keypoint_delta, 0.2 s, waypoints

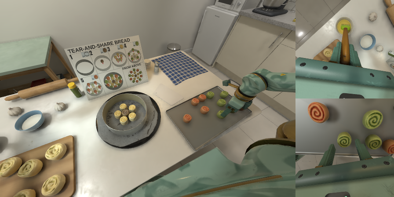R 412 487 307, -1 100 0, 73 0 68, 54. L -679 248 91, -24 96 14, 45 -2 89, 19. Base. Head -23 51. Camera 548, 0 78 63, 100 0 0

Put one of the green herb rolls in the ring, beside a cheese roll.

R496528500504501504498500498 L500500501495501491504500508 B500500500
